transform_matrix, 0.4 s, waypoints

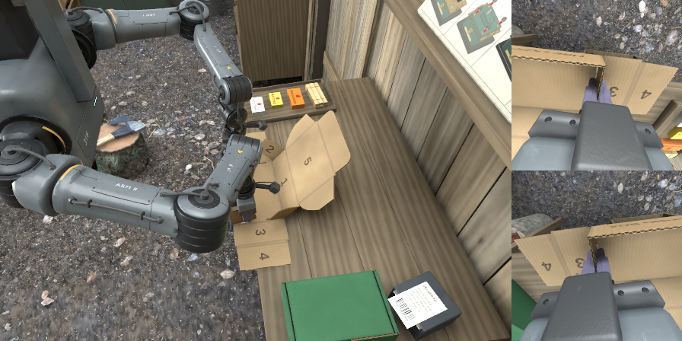R 441 -107 40, 1 -1 -100, -7 100 -1, 6. L 441 126 42, 2 1 -100, 7 100 1, 6. Base. Camera 434 -738 989, 4 65 -76, 99 -12 -5
right matrix: -0.998 -0.069 0.015 0.441 -0.069 0.998 -0.005 -0.107 -0.014 -0.006 -1.000 0.040; gripper: 0.006
left matrix: -0.997 0.069 0.017 0.441 0.069 0.998 0.012 0.126 -0.016 0.013 -1.000 0.042; gripper: 0.006
base: 0.000 0.000 0.000

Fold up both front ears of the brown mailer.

right matrix: -0.940 -0.341 0.021 0.439 -0.341 0.940 -0.030 -0.095 -0.010 -0.035 -0.999 0.040; gripper: 0.000
left matrix: -0.798 0.602 0.034 0.430 0.603 0.795 0.061 0.101 0.010 0.070 -0.998 0.040; gripper: 0.000
